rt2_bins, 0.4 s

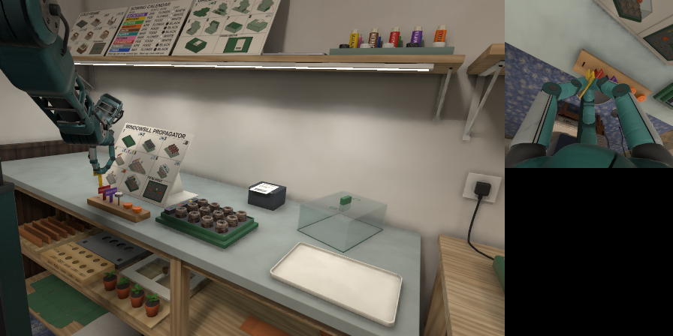R -163 539 130, 0 1 -100, 92 -38 0, 1, tips 0 -11 152, 6 4 152, -6 4 152. Base. Camera 474 -395 421, -9 97 -24, 99 11 7

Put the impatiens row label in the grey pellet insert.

0 194 132 155 128 128 128 255 128 128 128 128 128 128 128 128 128 128 128 128
